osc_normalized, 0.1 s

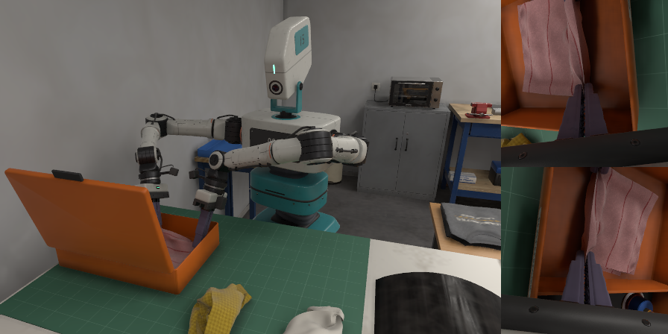R 519 -200 32, 27 36 -89, 89 25 38, 3. L 481 -59 36, 41 -7 -91, -89 -25 -38, 3. Base. Camera 1162 627 629, -76 -55 -34, -58 82 -1

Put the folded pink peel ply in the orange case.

[0.000, 0.000, 0.000, 0.000, 0.000, 0.000, 0.92, 0.000, 0.000, 0.000, 0.000, 0.000, 0.000, 0.99, 0.000, 0.000, 0.000]
